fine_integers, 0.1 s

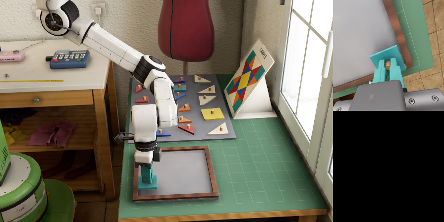R 619 -433 800, 0 0 -100, -22 -97 0, 11. Base. Camera 652 -1467 1652, 3 86 -51, 100 -5 -3
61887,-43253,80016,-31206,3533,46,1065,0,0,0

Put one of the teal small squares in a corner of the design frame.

61936,-43421,79910,-31237,3539,15,44,6,2,-1
